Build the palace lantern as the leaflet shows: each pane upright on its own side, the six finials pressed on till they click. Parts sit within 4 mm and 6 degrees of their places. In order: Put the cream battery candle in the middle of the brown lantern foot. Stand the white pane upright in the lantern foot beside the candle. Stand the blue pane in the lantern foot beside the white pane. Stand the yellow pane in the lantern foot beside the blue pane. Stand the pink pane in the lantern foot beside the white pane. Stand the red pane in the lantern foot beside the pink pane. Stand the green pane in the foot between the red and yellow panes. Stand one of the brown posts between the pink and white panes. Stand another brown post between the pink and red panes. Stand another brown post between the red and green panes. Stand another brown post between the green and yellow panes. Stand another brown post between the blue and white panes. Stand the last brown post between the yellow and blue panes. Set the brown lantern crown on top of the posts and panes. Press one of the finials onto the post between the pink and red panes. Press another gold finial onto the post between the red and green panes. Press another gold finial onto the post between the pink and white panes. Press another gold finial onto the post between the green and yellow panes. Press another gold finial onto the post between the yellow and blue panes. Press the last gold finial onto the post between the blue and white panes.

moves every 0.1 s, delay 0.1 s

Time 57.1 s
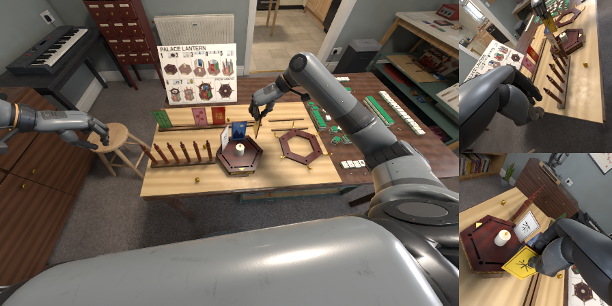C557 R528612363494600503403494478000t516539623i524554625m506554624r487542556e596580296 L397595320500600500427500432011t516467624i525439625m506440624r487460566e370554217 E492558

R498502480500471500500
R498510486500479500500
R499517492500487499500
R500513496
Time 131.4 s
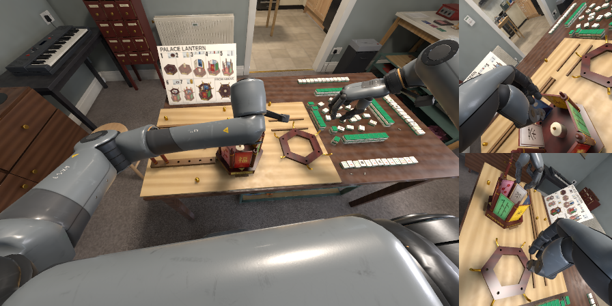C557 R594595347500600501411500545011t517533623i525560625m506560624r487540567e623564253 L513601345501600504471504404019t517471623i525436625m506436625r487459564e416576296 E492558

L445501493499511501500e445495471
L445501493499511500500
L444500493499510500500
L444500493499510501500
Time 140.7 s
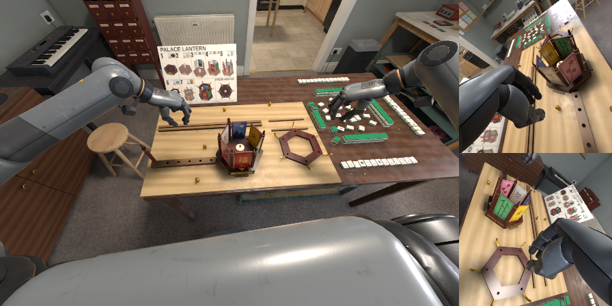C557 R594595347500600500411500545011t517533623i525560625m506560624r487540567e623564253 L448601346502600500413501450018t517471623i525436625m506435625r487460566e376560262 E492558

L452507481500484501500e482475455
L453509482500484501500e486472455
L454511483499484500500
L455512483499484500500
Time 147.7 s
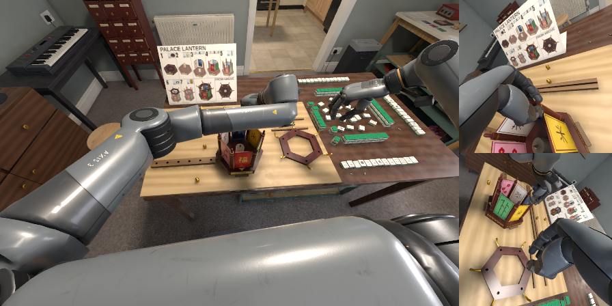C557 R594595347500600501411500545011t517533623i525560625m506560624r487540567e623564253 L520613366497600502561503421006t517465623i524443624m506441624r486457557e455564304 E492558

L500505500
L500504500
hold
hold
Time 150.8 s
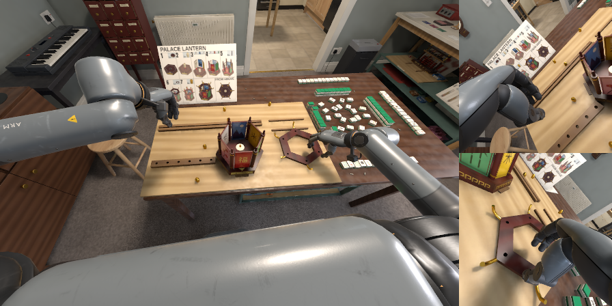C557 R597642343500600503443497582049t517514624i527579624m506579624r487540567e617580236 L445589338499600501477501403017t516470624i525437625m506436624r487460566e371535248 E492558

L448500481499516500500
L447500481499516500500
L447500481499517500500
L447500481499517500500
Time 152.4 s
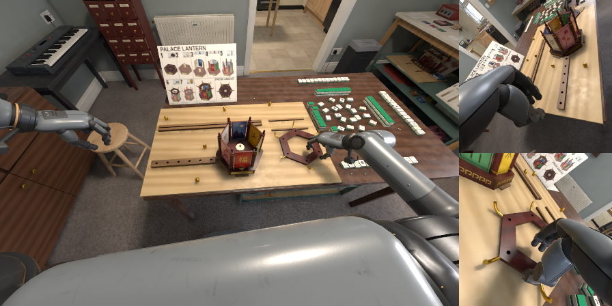C557 R598648342500600502444498583049t517514624i527579624m506579624r487540567e616583236 L398594320500600501427501432017t516470624i525437625m506436624r487460566e376519222 E492558

R500513499t500506500i500495500m500495500
R500506500
Rt500504500i500496500m500496500
Rt500504500i500496500m500496500
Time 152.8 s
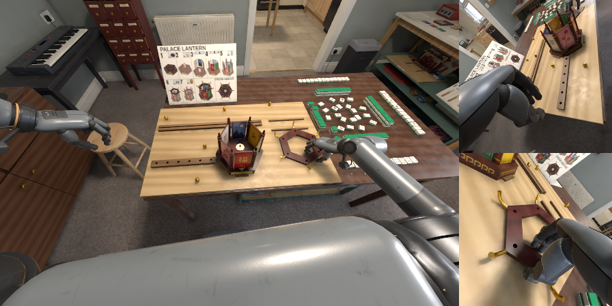C557 R597653342500600502444498583039t517519624i526575624m506575624r487540567e615584237 L398594320500600501427501432017t516470624i525437625m506436624r487460566e376519222 E492558

Ri500496500m500496500
Rt500504500i500496500m500496500
Rt500499500i500496500m500496500
Rt500505499i500499500m500498500
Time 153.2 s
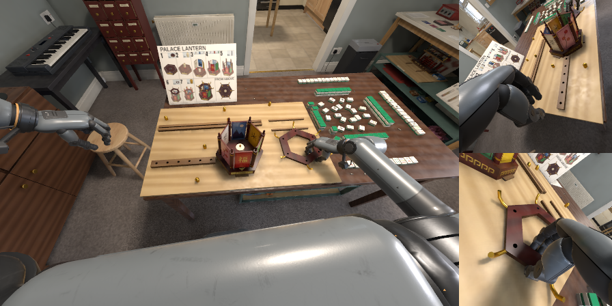C557 R597653342500600502444498583032t517521624i526570624m506570625r487540567e615584237 L398594320500600501427501432017t516470624i525437625m506436624r487460566e376519222 E492558

Rt502518496i500493499m500493498r500500498
Rt503531490i499488496m500488495r500500497
Rt504533488i499485496m500486494r500500497
R500499500t504533488i499484495m500484494r500500497
R500493500r500500497
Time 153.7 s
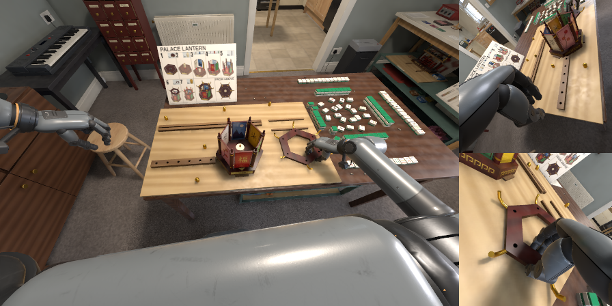C557 R597653342500600502444498583028t517525623i526570624m506570624r487540563e615584237 L398594320500600501427501432017t516470624i525437625m506436624r487460566e376519222 E492558

R500487500r500500497
R500482500r500500497
R500482499
R500487500i499483495r500501497
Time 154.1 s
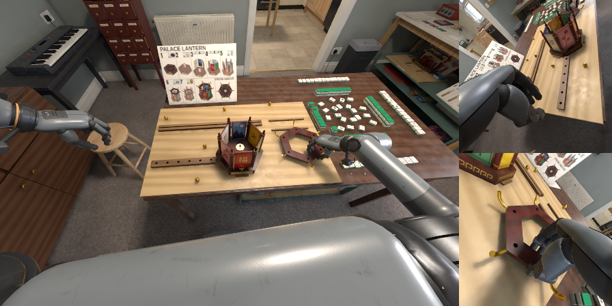C557 R597647342501600502445499583028t516525623i526570624m506570624r487540560e616582236 L398594320500600501427501432017t516470624i525437625m506436624r487460566e376519222 E492558

hold
hold
Rr500501499
R499497499
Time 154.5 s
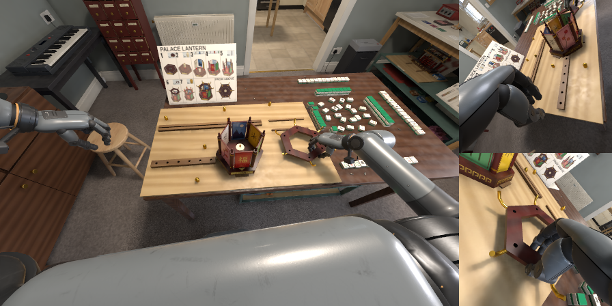C557 R597646342501600502445499583028t516525623i526570624m506570624r487541557e616581236 L398594320500600501427501432017t516470624i525437625m506436624r487460566e376519221 E492558

R494487499501498501500
R489475499501496501500
R485466498501494500500
R483462497501494500500
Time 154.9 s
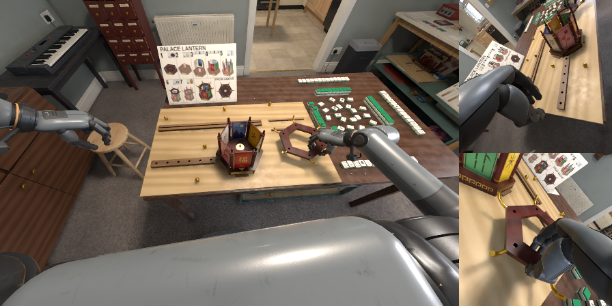C557 R593637342500600503440498580028t516525623i526570624m506570625r487542557e618578235 L398594320500600501427501432017t516470624i525437625m506436624r487460566e376519221 E492558

R481460498500493501500
R481460498500493501500
R482460499500493501500
R481461498500494501500
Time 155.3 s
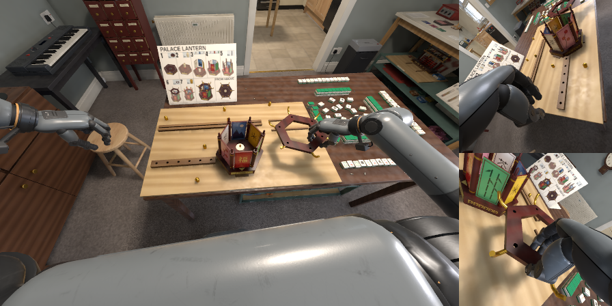C557 R585620341500600503432498574028t516525623i526570624m506570625r487542557e620573237 L398594320500600501427501432017t516470624i525437625m506436624r487460566e376519222 E492558

R478462498500493501500
R474465497500493501500e504488511
R469470497500492501500
R465477497500492501500
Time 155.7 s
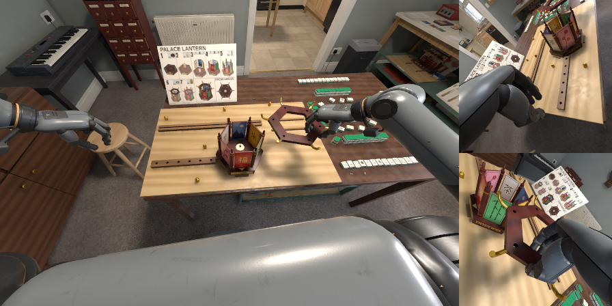C557 R574606340499600502425498566028t516525623i526570624m506570625r487542557e622569242 L398595320500600501427501432017t516470624i525437625m506436624r487460566e376519222 E492558

R461484497501493501500
R459490496501493501500
R458495496500493501500
R457498496500493501500
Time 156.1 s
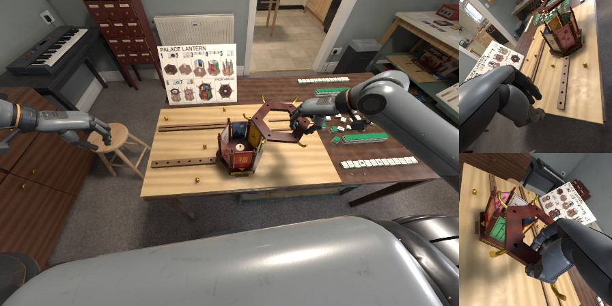C557 R557601339498600502418497558028t516525623i526570624m506570625r487542557e623565250 L398595320500600501427501432017t516470624i525437625m506436624r487460566e376519222 E492558

R456499496500493501500
R456499496501494501500
R457499497501494502500t505531489m500483493r500501499
R458500497501494502500
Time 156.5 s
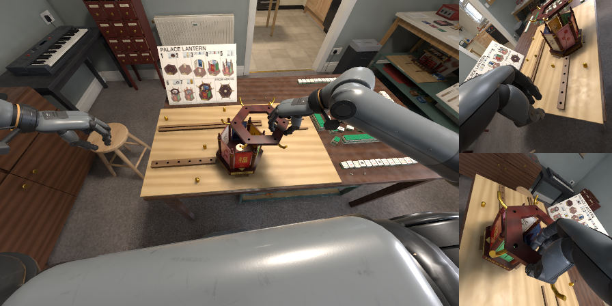C557 R538601338498600502413497549028t516525623i526570624m506570625r486542557e622562262 L398595320500600501427501432017t516470624i525437625m506436624r487460566e376519222 E492558

R468505498501495501500
R478510498500496501500
R489508499500498502500
hold
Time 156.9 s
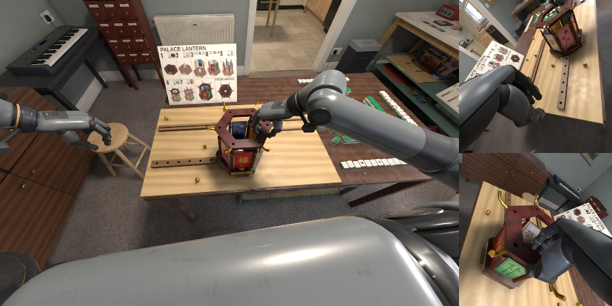C557 R528604337498600501410497544028t517525623i526570624m506570624r486543556e619565269 L398595320500600501427501432017t516470624i525437625m506436624r487460566e376519221 E492558

hold
R500499499
hold
R500502500
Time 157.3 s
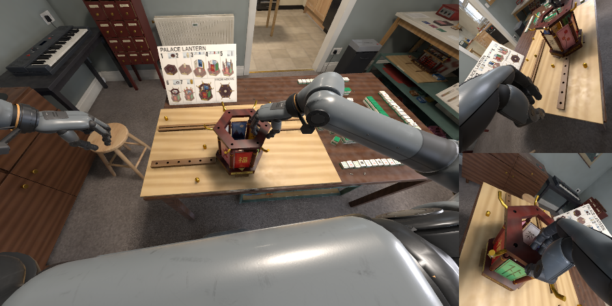C557 R528604337497600502410496544028t517525623i526570624m506570624r486543556e619565269 L398595320500600501427501432017t516470624i525437625m506436624r487460566e376519222 E492558

R500505501
R500506501
R500505501
R500505501
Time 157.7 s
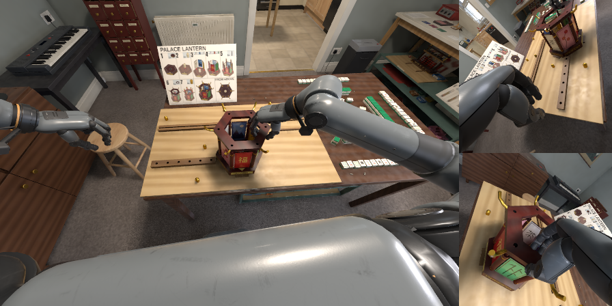C557 R528607337497600502410496544028t517525623i526570624m506570624r486543556e619566269 L398595320500600501427501432017t516470624i525437625m506436624r487460566e376519222 E492558

R500505501
R500505500
R500505500
R500506500
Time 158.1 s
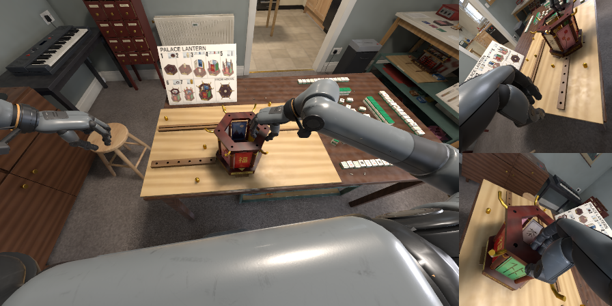C557 R528609338497600502410497544028t517525623i526570624m506570624r486543556e619567269 L398595320500600501427501432017t516470624i525437625m506436624r487460566e376519222 E492558

R500505500
R500503499500499501500
hold
hold
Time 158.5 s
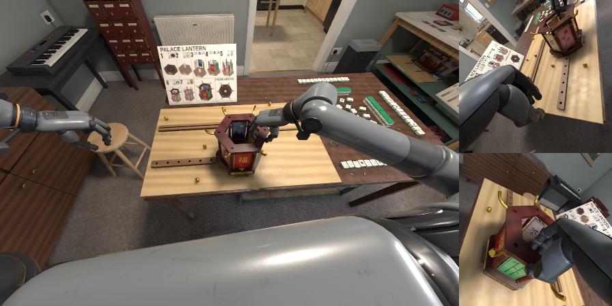C557 R528611337496600502410496544028t517525623i526570624m506570624r486543556e618568268 L398595320500600501427501432017t516470624i525437625m506436624r487460566e376519222 E492558

hold
hold
R500502500
R500506500
R500508500
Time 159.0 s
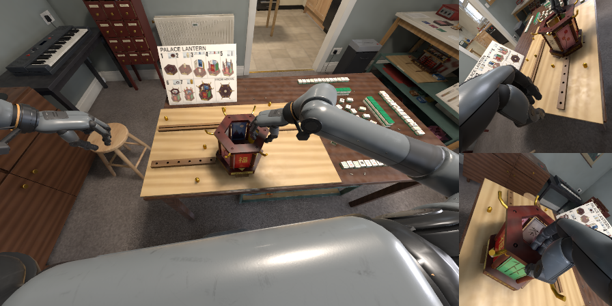C557 R528612337496600501410496544028t517525623i526570624m506570624r486543556e618569268 L398595320500600501427501432017t516470624i525437625m506436624r487460566e376519222 E492558

R500507500500500500500t502524493i499487497m500487495
R500504500t501508498i500496499m500495498
R500501500t500499500i500501500m500501500
Rt500499500i500501500m500501500
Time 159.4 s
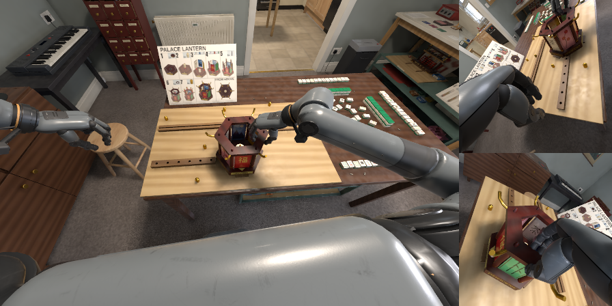C557 R528615338497600501410497543031t517524623i526571625m506571625r486543556e618570268 L398595320500600501427501432017t516470624i525437625m506436624r487460566e376519222 E492558

Rt500499500i500501500m500502500
Rt500498500i500502500m500502500
Rt500493500i501506500m500505500r500499502
Rt500492500i501507500m500506500r500499505
Rt500495500i500504500m500504500r500499506
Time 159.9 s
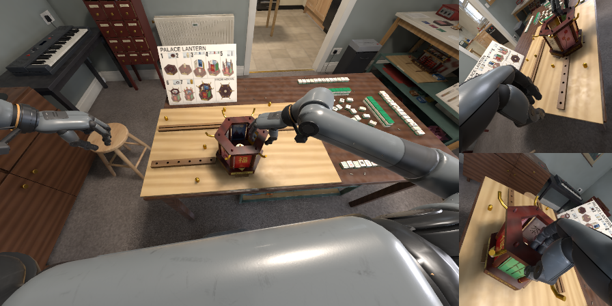C557 R528615338496600501410496544041t517519623i526576625m506576625r487542557e618570268 L398595320500600501427501432017t516470624i525437625m506436624r487460566e376519222 E492558

Rr500499505
Ri500499500r500499505
Rr500499504
Rr500499503
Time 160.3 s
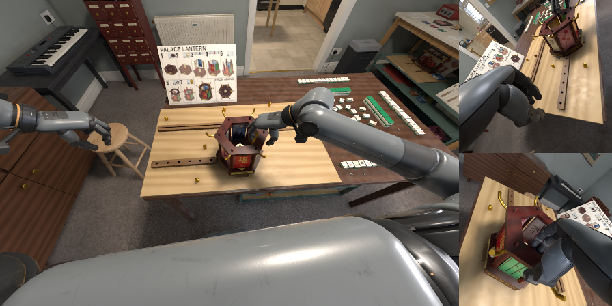C557 R528615338496600501410496544046t517515623i526578625m506578625r487541564e618570268 L398595320500600501427501432017t516470624i525437625m506436624r487460566e376519222 E492558

hold
Rr500500501
R500498500
R500486500
R497475498
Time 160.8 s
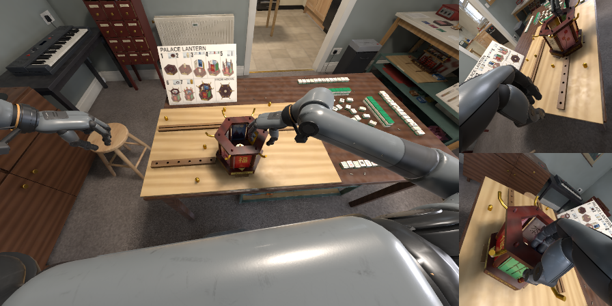C557 R528614337496600501410496544046t517515623i526578625m506578625r487540567e618569268 L398595320500600501427501432017t516470624i525437625m506436624r487460566e376519222 E492558

R481476492501500499500
R466483487502499498500t500503500i500497500m500497500
R465491487502499498500t500508500i499492500m500491500
R471497489502499499500t500512500i499489500m500488500e478542512
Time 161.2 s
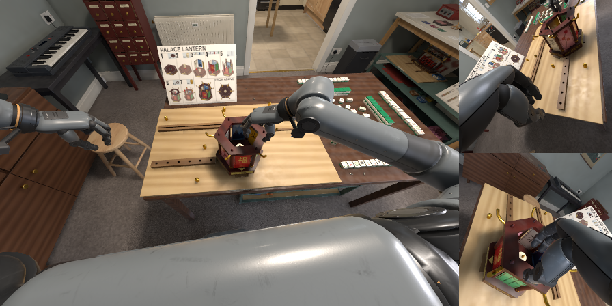C557 R518605334498600503410497543043t517517623i526576625m506576625r487540567e615570276 L398595320500600501427501432017t516470624i525437625m506436624r487460566e376519222 E492558

R475500490502500500500t500503500i500499500m500498499e460574502
R477500490502500500500i500499500m500499500e446579497
R468500487502500499500t500502500i500496500m500497500e440563500
R457501483503499498500e449536511
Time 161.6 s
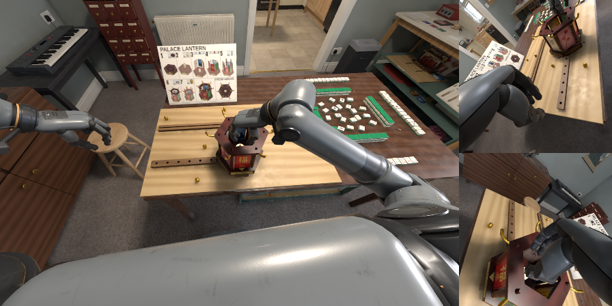C557 R507604330499600506409496542031t517522623i526570625m506570625r487540567e594599276 L398594320500600501427501432017t516470624i525437625m506436624r487460566e375519222 E492558

R451505481504499497500t500504500e463515519
R451511481504499497500t501505499i500497499m500497499e469508519
R456521483503499498500t501515496i499492498m500492497r500500497
R460530484503498499500t500501500i500501500m500501500r500499500
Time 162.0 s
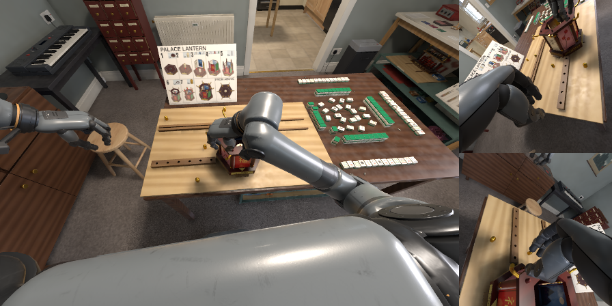C557 R487608322503599511409498541019t517528623i525564624m506564624r487540567e580605284 L398595320500600501427501432017t516470624i525437625m506436624r487460566e376519222 E492558

R466538486503498499500m500503501r500500501
R471543488504499498500
R474546490504499498500
R476547491503499499500
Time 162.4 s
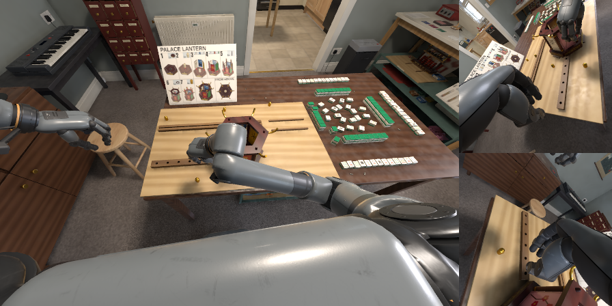C557 R473624317506599516408500539020t517529623i525566624m506565624r487540567e573609282 L398595320500600501427501432017t516470624i525437625m506436624r487460566e376519222 E492558

R480542492502499499500
R484535493502499500500
R490522496501499500500
hold
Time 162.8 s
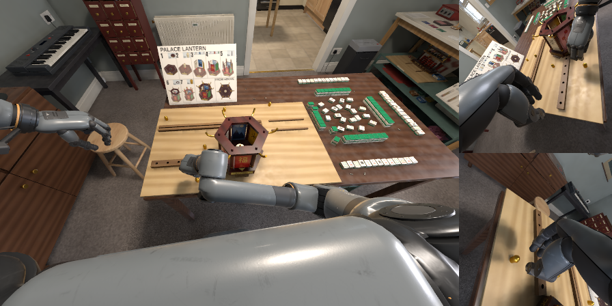C557 R464641313508598519408500538021t517528623i525566624m506566624r487540567e569612279 L398595320500600501427501432017t516470624i525437625m506436624r487460566e376519222 E492558

hold
R501500500
R501501500
R500509500
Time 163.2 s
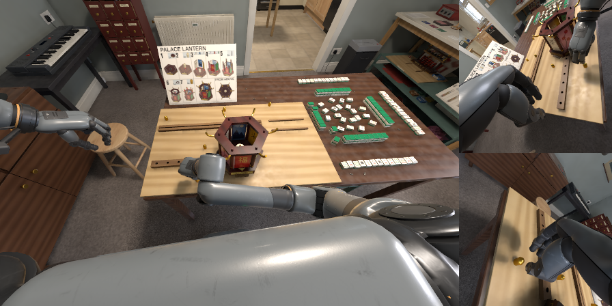C557 R464642313508598519407500538021t517528623i525566624m506566624r487540567e569612278 L398595320500600501427501432017t516470624i525437625m506436624r487460566e376519222 E492558

R500519500
R500523500
R501521500t500501500i500499500m500499500
R500514500t500504500i500496500m500495500
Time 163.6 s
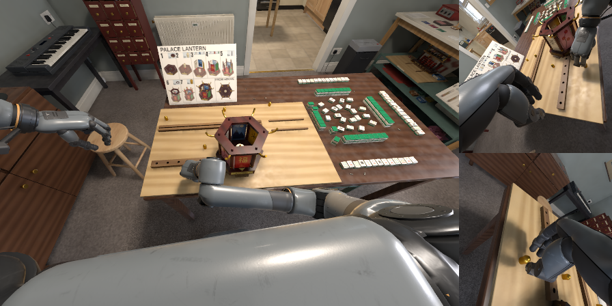C557 R464649313508598519407500538021t517528623i525566624m506566624r487540567e569613276 L398595320500600501427501432017t516470624i525437625m506436624r487460566e376519222 E492558

R500507500
R500502500t500504500i500496500m500495500
Rt500503500i500495500m500495500
Rt500498500m500498500
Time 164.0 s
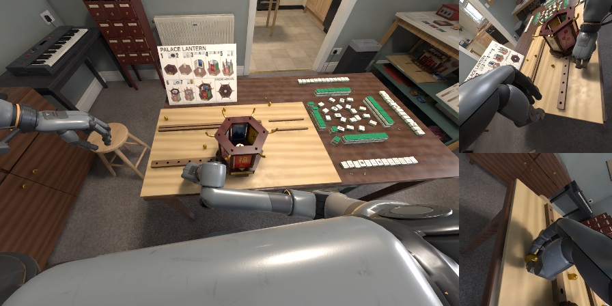C557 R464652313508598519407500538013t517532623i525562625m506560625r487540567e569613276 L398595320500600501427501432017t516470624i525437625m506436624r487460566e376519222 E492558

Rt500503499i500499499m500499499r500500499
Rt501509498i500498499m500498499r500500497
Rt501512497i500498499m500497498
R500495500i500496499m500496498r500500497
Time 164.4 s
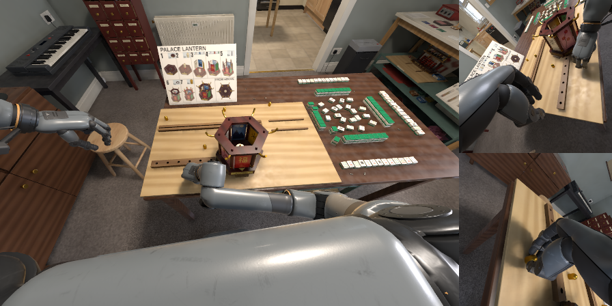C557 R464652313508598519407500538010t517533623i525561624m506559624r487540565e569613276 L398595320500600501427501432017t516470624i525437625m506436624r487460566e376519222 E492558

R500489500t501510497i500494498m500494498r500500497
R500484500r500500497
R500483500r500500497
R500488500t501511497r500500497
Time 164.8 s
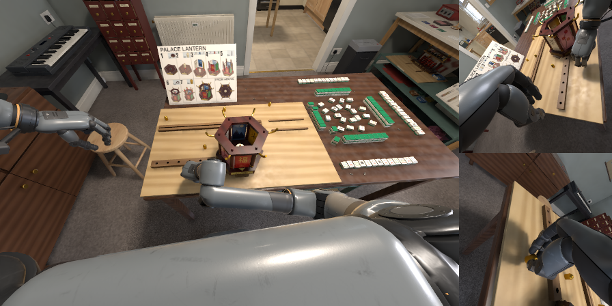C557 R464647314508598519407500538009t517534623i525560624m506559624r487540561e569612277 L398595320500600501427501432017t516470624i525437625m506436624r487460566e376519222 E492558

hold
Rr500501498
Rm500494497r500501498
R500499500i500494498
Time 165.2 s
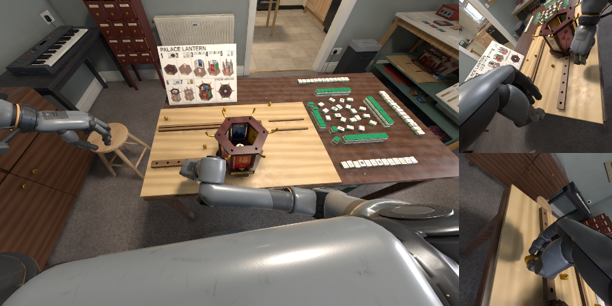C557 R464645314508598519407500538009t517534623i525560624m506559625r487541558e569612277 L398595320500600501427501432017t516470624i525437625m506436624r487460566e376519222 E492558

R504489502500497500500
R510477506500494500500r500501499
R515465510500492500500
R518456513500490500500
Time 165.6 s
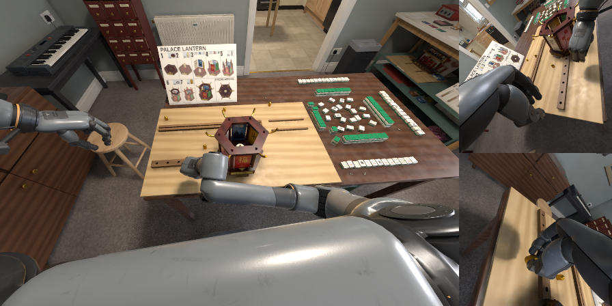C557 R467639315506598520405500532009t517534623i525560624m506558624r487542557e573609281 L398595320500600501427501432017t516470624i525437625m506436624r487460566e376519222 E492558

R520453513499489499500
R520452513499488499500
R520452513500488499500
R522452513500488499500
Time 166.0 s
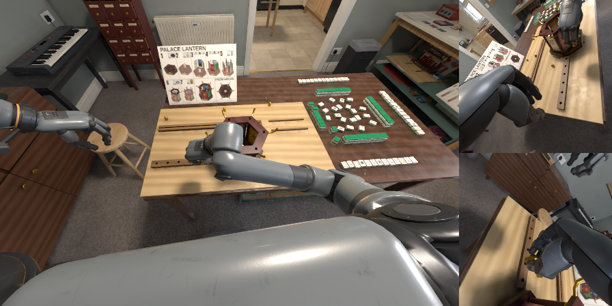C557 R475618321503598520401500516009t517534623i525559624m506558624r486542557e579600291 L398595320500600501427501432017t516470624i525437625m506436624r487460566e376519222 E492558

R529457512499487499500
R536464509499487499500
R543475506499487500500
R548487502499488500500
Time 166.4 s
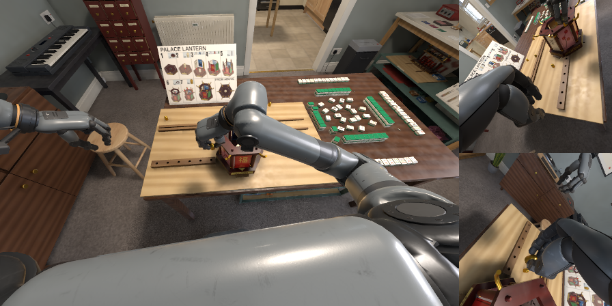C557 R488601325500598521400501497009t517534623i525559624m506558624r486542557e590591292 L398595320500600501427501432017t516470624i525437625m506436624r487460566e376519222 E492558

R537504500499492499500
R520517500500496499500
R507516501
R502508501
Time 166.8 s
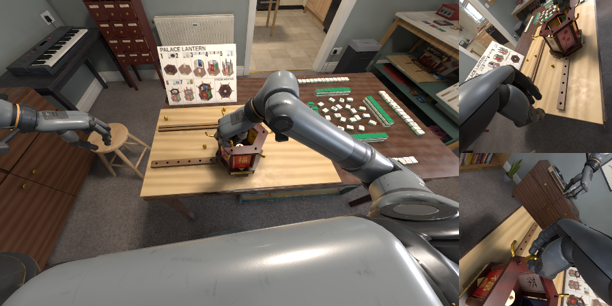C557 R501604326498598520401501487008t517534623i525559624m506558624r486542557e598590285 L398595320500600501427501432017t516470624i525437625m506436624r487460566e375519222 E492558

R500502500499500499500
R500500500
R501499500500500500500
hold
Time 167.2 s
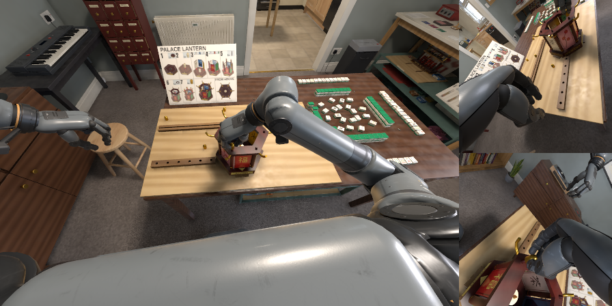C557 R501605326499598520401501486008t517534623i525559624m506558624r486542557e599589285 L398595320500600501427501432017t516470624i525437625m506436624r487460566e376519222 E492558

R500500500
R500502500
R500504500
R500505500
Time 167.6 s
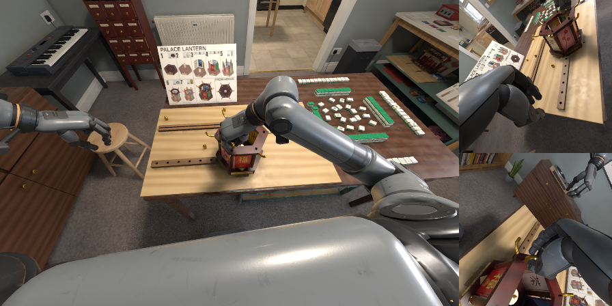C557 R501605326498598520401501486008t517534623i525559624m506558624r486542557e599590284 L398595320500600501427501432017t516470624i525437625m506436624r487460566e376519222 E492558

R500505500
R500506500
R500506500
R500504499
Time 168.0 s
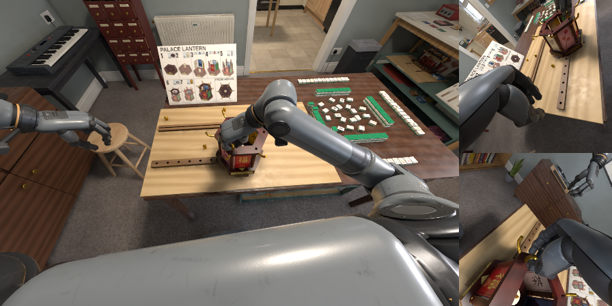C557 R501608326498598520401501486008t517534623i525559624m506558624r486542557e599590283 L398595320500600501427501432017t516470624i525437625m506436624r487460566e376519222 E492558

hold
hold
R500500500
Rt501513495m500494497
R500503500t502523491i499490497m500489495r500500501
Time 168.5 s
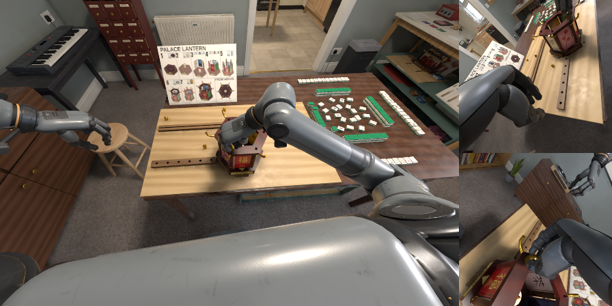C557 R501608325499598520401501486008t517534623i525559624m506558624r486542557e599590283 L398595320500600501427501432017t516470624i525437625m506436624r487460566e376519222 E492558

R500506500t504530486i499486495m500485492
R500507500e499505496
R500509500t504530486i499485494m500484492r500501499
R501511501499500500500
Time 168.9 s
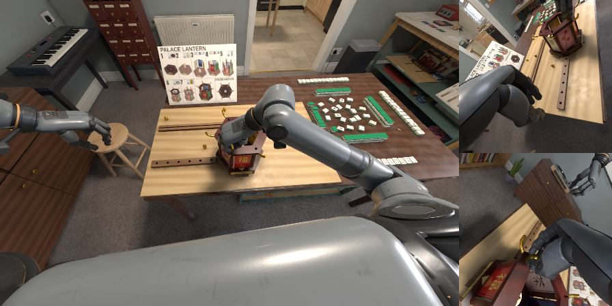C557 R501609326498598521401501486006t516536622i525559624m506558624r486543557e599592283 L398595320500600501427501432017t516470624i525437625m506436624r487460566e376519222 E492558

R501513501
R502514501
hold
R502509501
